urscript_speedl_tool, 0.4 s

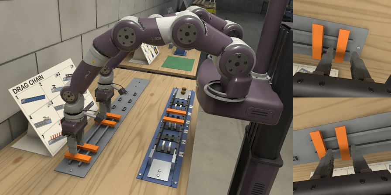R -152 577 997, 0 100 1, -25 0 -97, 42. L -219 576 735, 0 100 1, -25 1 -97, 42. Base. Camera 656, 3 44 90, 100 -7 0

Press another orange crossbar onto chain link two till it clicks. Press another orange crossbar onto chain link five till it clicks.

speedl(in_tool([0.003, 0.006, 0.005, 0.00, 0.00, 0.00]), a=5) # right
rq_move(141) # right
speedl(in_tool([0.003, -0.002, 0.019, 0.00, 0.00, 0.00]), a=5) # left
rq_move(141) # left
set_base([0.000, 0.000, 0.000])
